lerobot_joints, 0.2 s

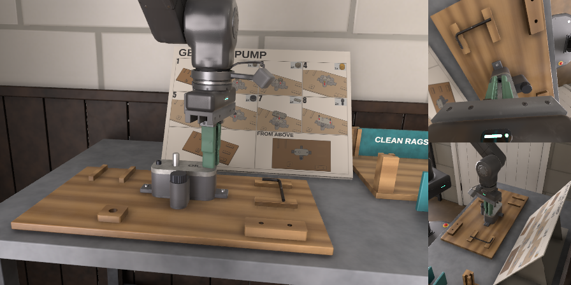R joints -6 45 85 0 50 -82, 580 -14 82, 0 0 -100, -100 4 0, 9. Torso joints 471. Camera 33 -207 272, 91 31 -27, 33 -94 3
{"j1.pos": -5.7, "j2.pos": 44.6, "j3.pos": 84.8, "j4.pos": -0.2, "j5.pos": 50.3, "j6.pos": -82.2, "grip.pos": 8, "t1.pos": 471.3}

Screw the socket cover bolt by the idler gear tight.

{"j1.pos": -5.6, "j2.pos": 44.6, "j3.pos": 84.6, "j4.pos": 0.4, "j5.pos": 50.6, "j6.pos": -54.9, "grip.pos": 0, "t1.pos": 471.4}
